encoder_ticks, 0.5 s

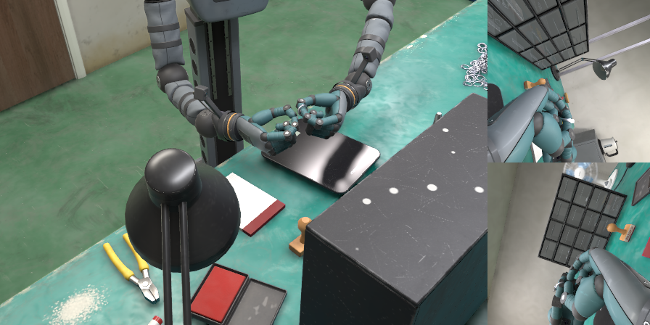R joints 16 4 -3 85 -77 32 -165, 563 -45 933, 26 90 36, 97 -24 -8, 0, tips 18 38 106, 19 56 107, 6 43 71, -10 40 63, -21 39 57. L joints 73 29 -102 72 59 32 127, 560 -51 943, -8 -96 26, -98 12 16, 0, tips 16 -41 106, 19 -50 108, 7 -46 62, -10 -43 56, -22 -42 51. Torso joints 640. Camera 1328 -457 1581, -70 26 -66, 38 92 -3
2235,2088,2011,3017,1174,2414,175,0,18,38,106,19,56,107,6,43,71,-10,40,63,-21,39,57,2874,2383,890,2871,2716,2413,3489,0,16,-41,106,19,-50,108,7,-46,62,-10,-43,56,-22,-42,51,640

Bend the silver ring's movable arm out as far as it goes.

2233,2087,2015,3014,1178,2419,168,4,18,33,107,19,60,108,6,43,75,-10,40,67,-21,39,60,2859,2384,913,2869,2688,2405,3502,0,18,-48,102,21,-43,103,7,-46,62,-10,-43,56,-22,-42,51,641
